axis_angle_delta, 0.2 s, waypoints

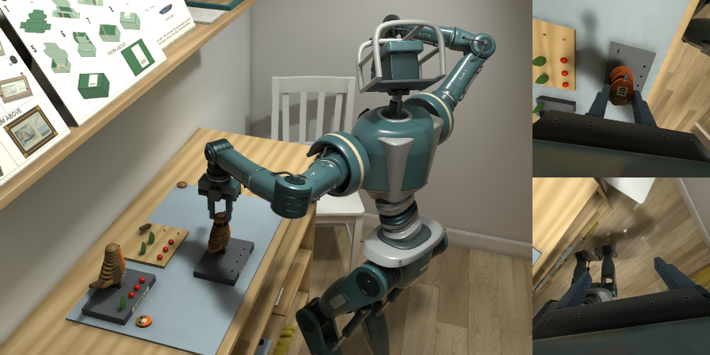R 287 -302 1187, 0 0 -100, 0 -100 0, 110. L 238 484 1012, 0 0 -100, -86 -50 0, 39. Base. Camera -827 1312 1979, 62 -58 -53, -68 -74 2

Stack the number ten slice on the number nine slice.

right position: 0.0 0.0 0.0
left position: 0.1 -0.1 -1.2; rotation: -0.83 -0.55 -0.09 0.2; gripper: 2.9
base: 0.0 0.0 0.0
